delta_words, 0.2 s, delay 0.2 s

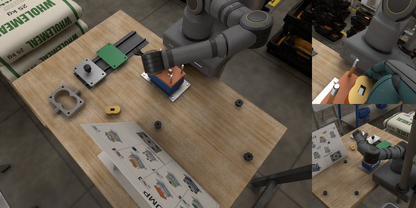R 8 653 505, -22 94 25, 72 -2 70, 55, tips 12 4 104, 18 72 105, 3 72 105. Base. Camera 1603, -2 90 44, 100 2 0

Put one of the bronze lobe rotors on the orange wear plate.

R down 3 tipaway 0t500499500i500501500m500501500 B500500500
